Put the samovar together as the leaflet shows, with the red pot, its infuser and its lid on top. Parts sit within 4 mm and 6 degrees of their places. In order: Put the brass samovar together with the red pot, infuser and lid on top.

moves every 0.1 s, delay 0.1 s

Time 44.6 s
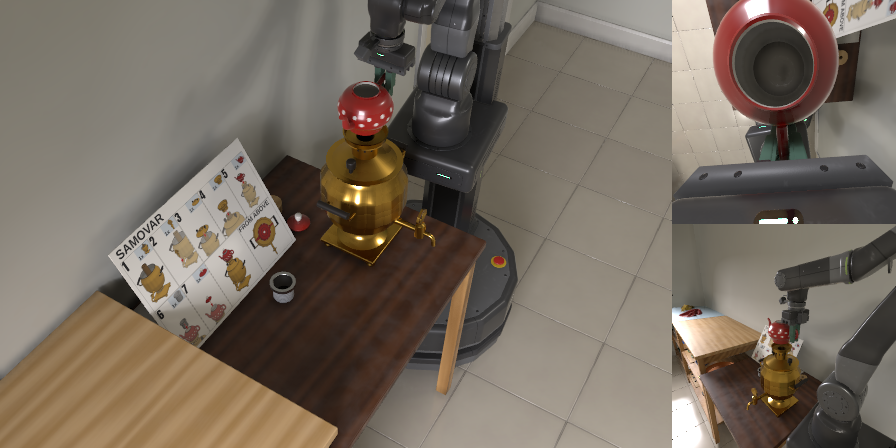C546 R530760591500600501416500554011e582672661

hold
hold
hold
R500499499498501501500
R500500499
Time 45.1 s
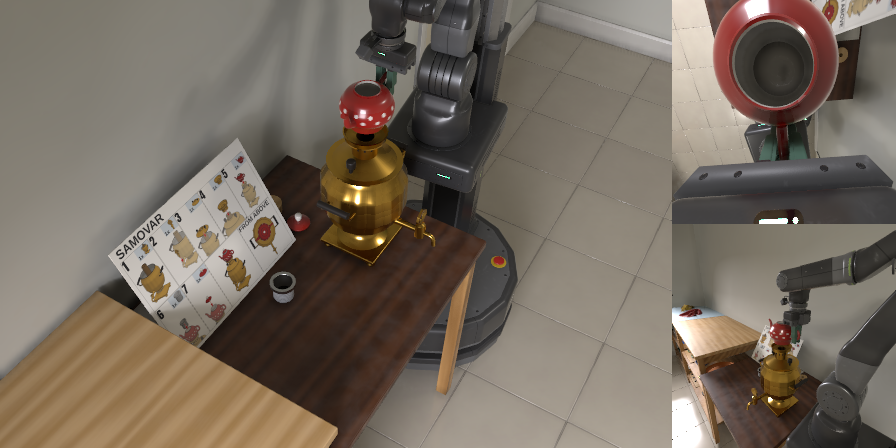C546 R530760591500600500416500554011e582672661

R499506499
R499512498
R499515498
R500515498
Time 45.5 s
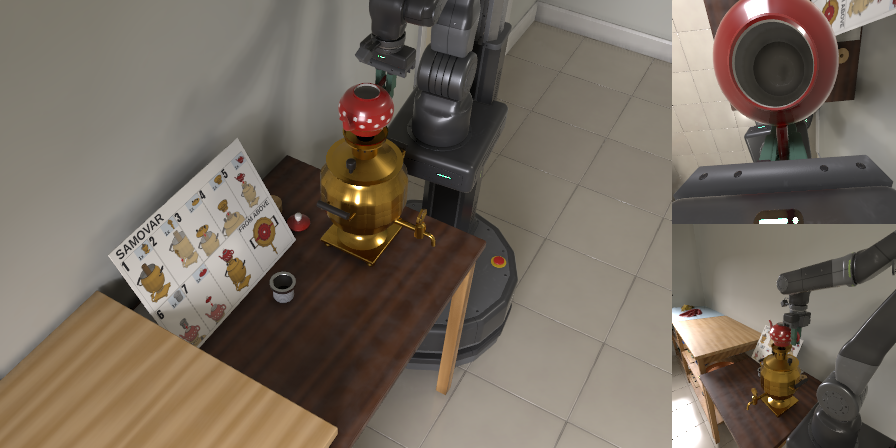C546 R530764591500600500416500554011e581672659

R500513499
R500509500
hold
hold
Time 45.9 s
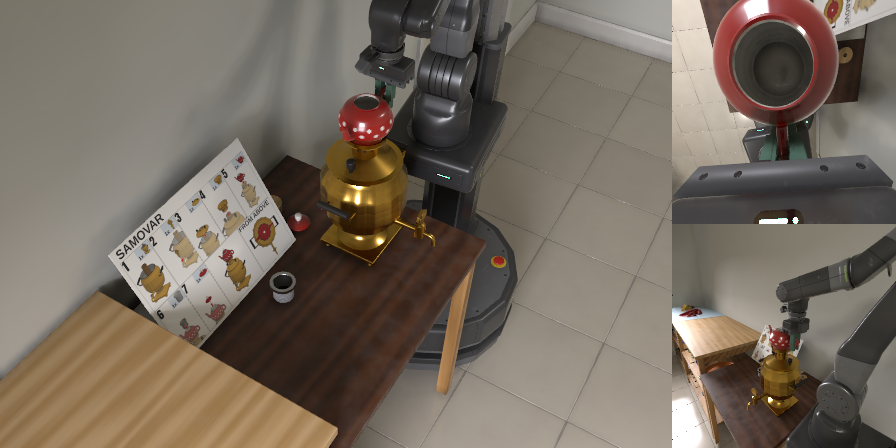C546 R530768590500600500416500554011e580671658

hold
R500501500500500500529
hold
hold
hold
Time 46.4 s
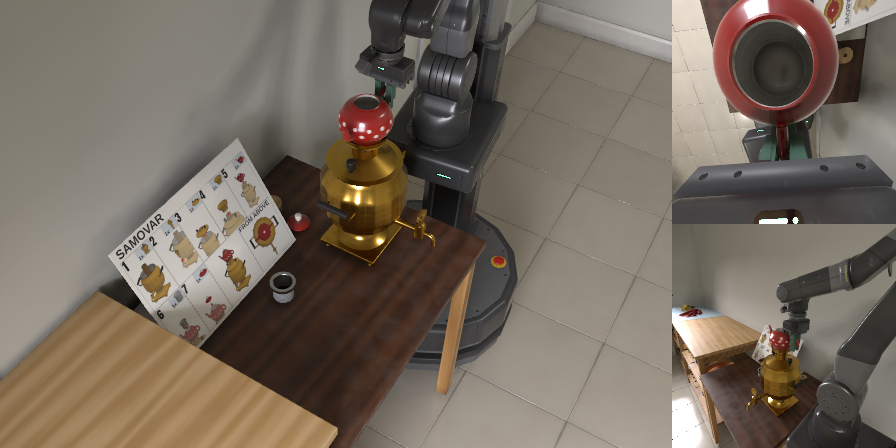C546 R530769591500600499416500554032e580671658

hold
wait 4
R500500499
R500501498
hold
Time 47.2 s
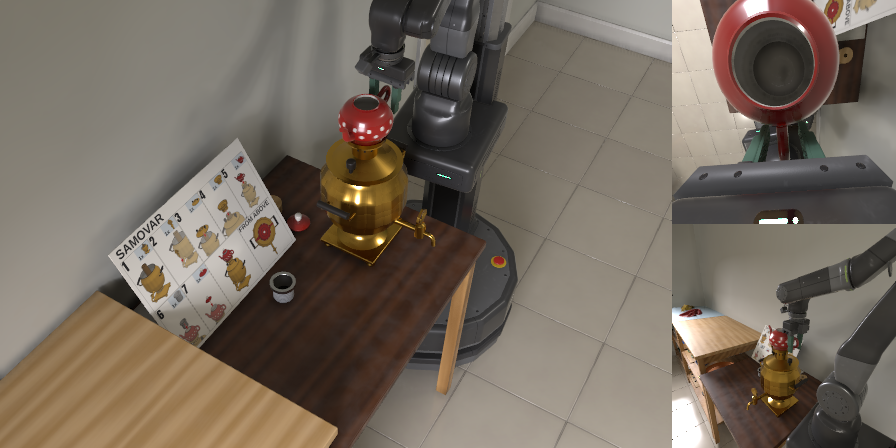C546 R530769590500600499416500554040e580671657

hold
hold
R500498500
R500493500e500493500
R500485499e500484499
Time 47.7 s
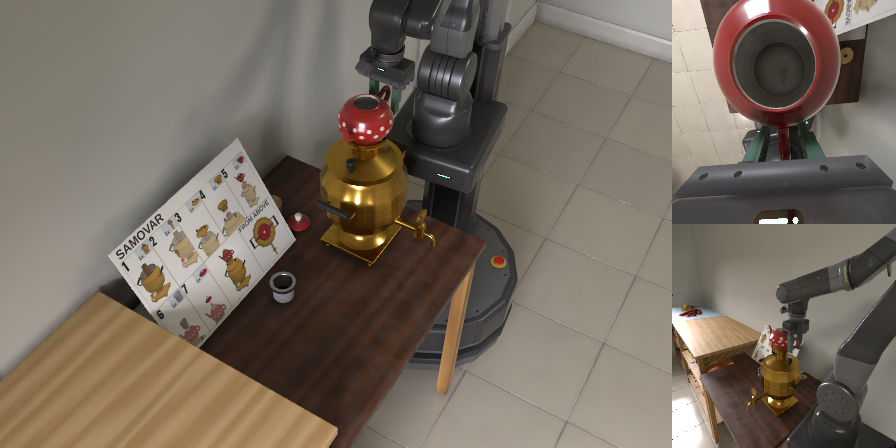C546 R530768590500600500416500554040e580670657

R500478499e500479500
R500474500e501479502
R500474500e501479502
R500478500e500479500
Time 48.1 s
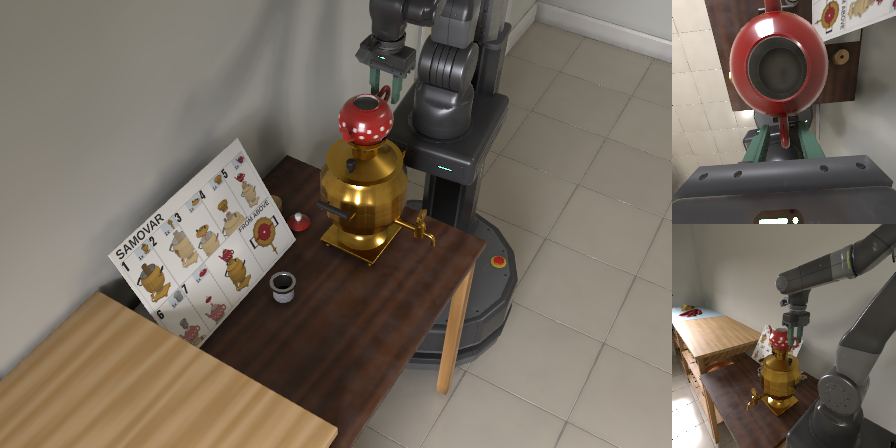C546 R530757590500600499416500554040e580661658

R500480499e500479499
R499479500e500479500
R500479500e500479500
R500480500e500479500
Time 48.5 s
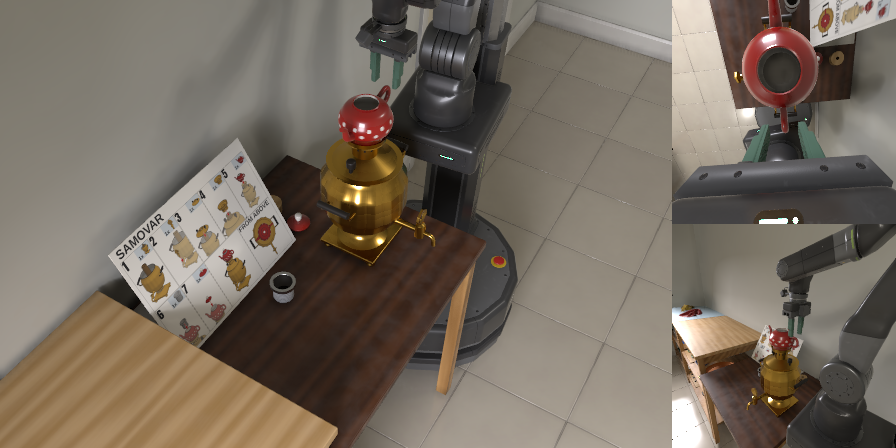C546 R529748590500600499416500554040e580652658

R500483499e499479498
R500488499e498481497
Re499489498
hold
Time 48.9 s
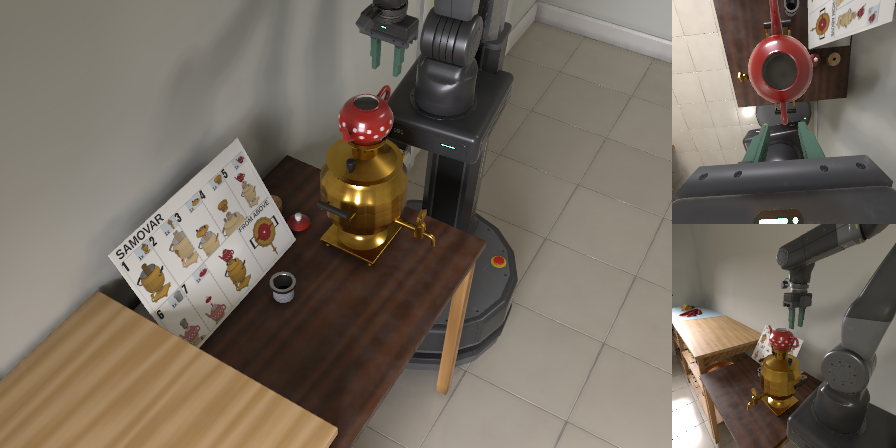C546 R530743590500600499416500554040e580645657

hold
hold
hold
R493498493500501500540
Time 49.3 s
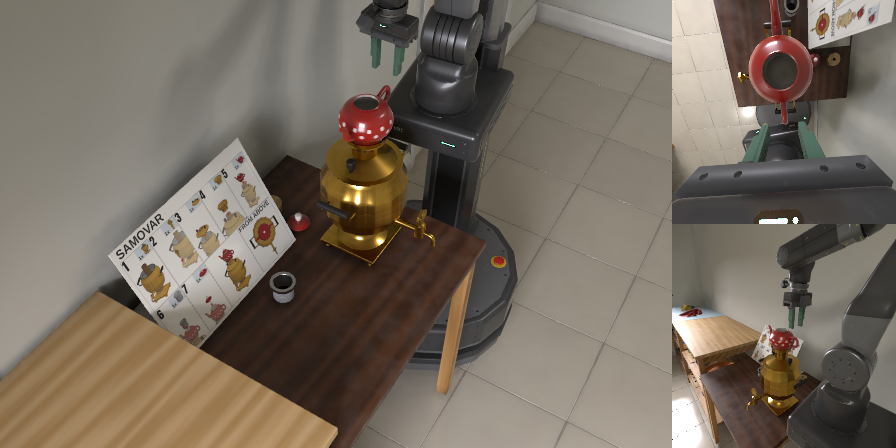C546 R529743590500600499416500554040e580645657

R485496484501503500500
R475495472502506499500
R469495464502510498500
R465496460503515497500
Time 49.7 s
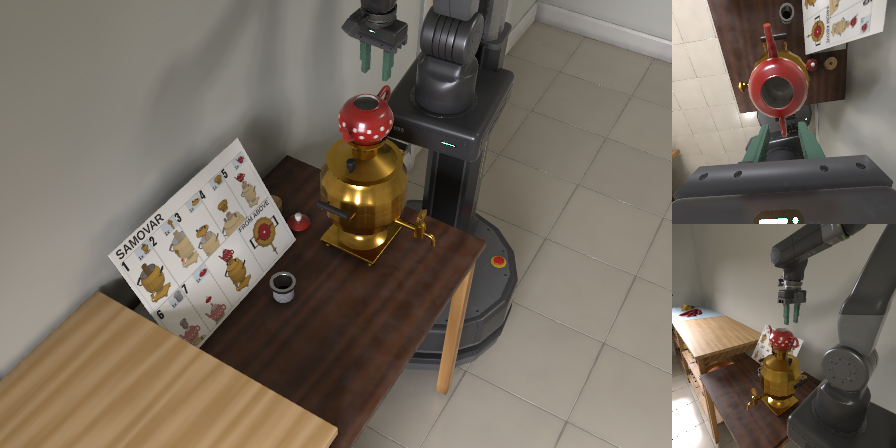C546 R520741580501600501421500562061e573643642

R465497459503518497500
R465501459503520497500
R466505459503522496500
R467513460503522495500
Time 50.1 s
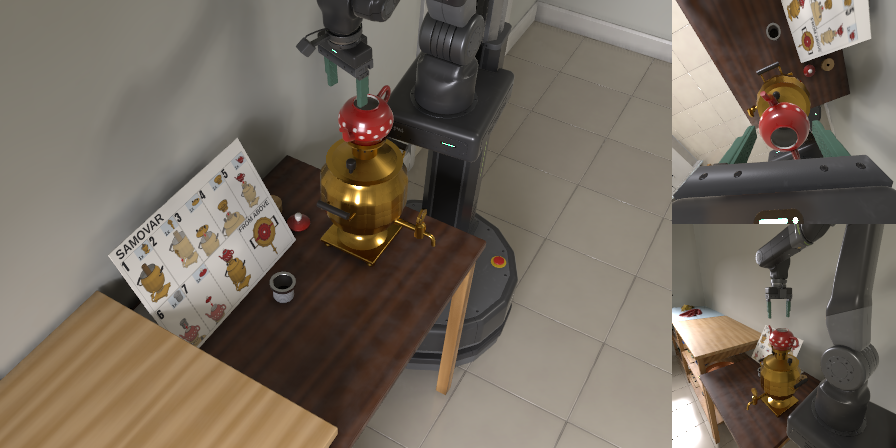C546 R505741562508600505443500582080e559644619

R468520463503522495500
R470529468502522495500
R473535472501522496500
R476541478501522495500
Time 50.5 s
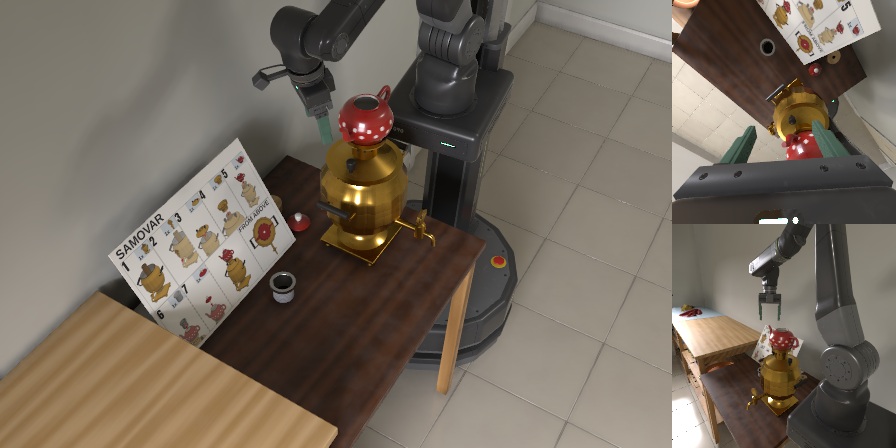C546 R490755546519598505476500597080e543652599

R478545482501522495500
R480548485500522495500
R483549487499521495500
R485550490499521495500
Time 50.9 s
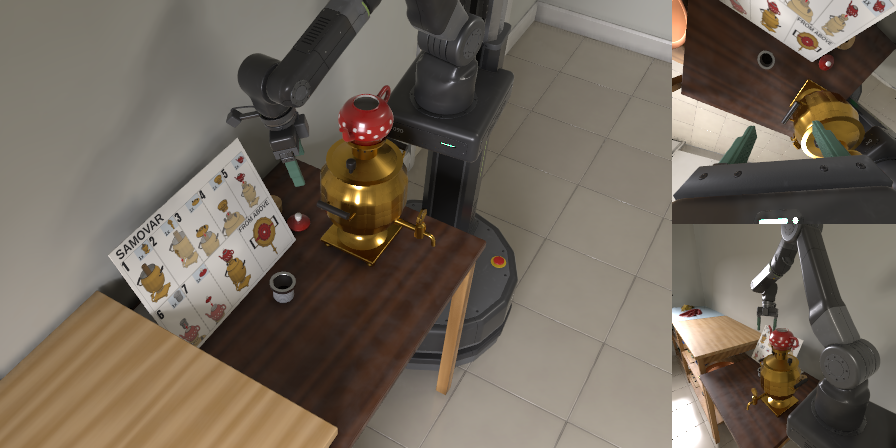C546 R483774540527596499505500600080e528663587

R486551491499522495500
R488551492498522495500
R489551492497522495500
R489552492497522495500
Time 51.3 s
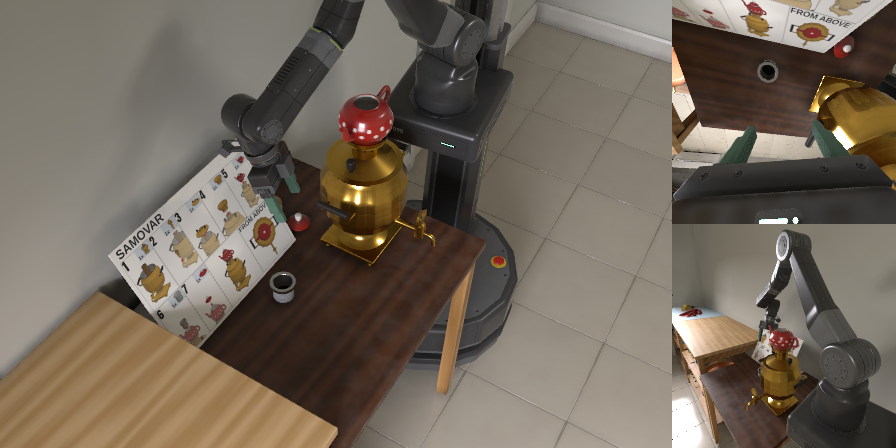C546 R477796536533594487537500593080e514676579

R489553493497521495500
R490553494497519496500
R491552494497517497500
R492549495498513498500
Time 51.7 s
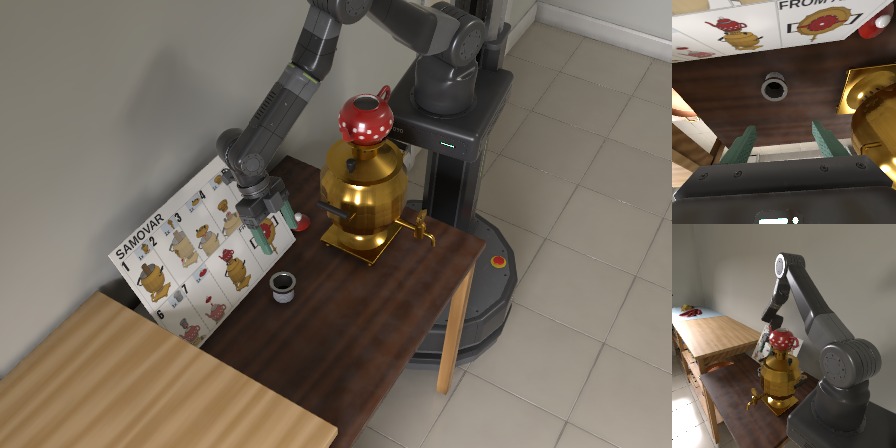C546 R472820533533591474562499579080e503691574

R493543496498509499500
R496532498
R497521499
R499510500
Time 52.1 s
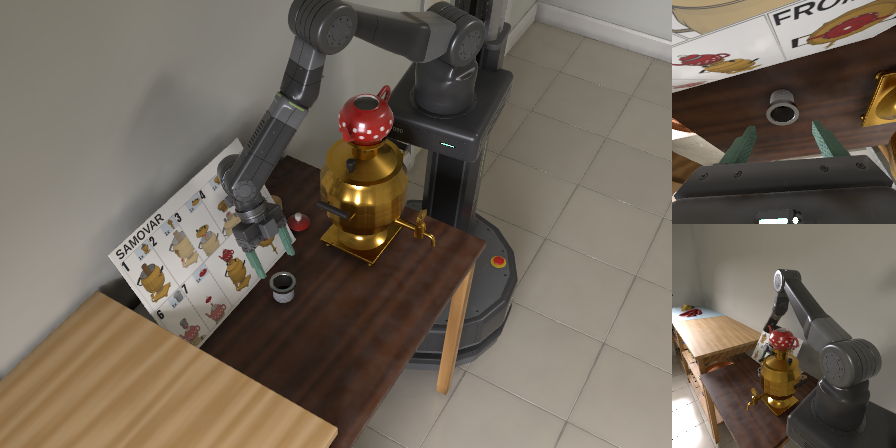C546 R469835532532590470568500574080e497703571

hold
R501499500
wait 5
R502498501
hold
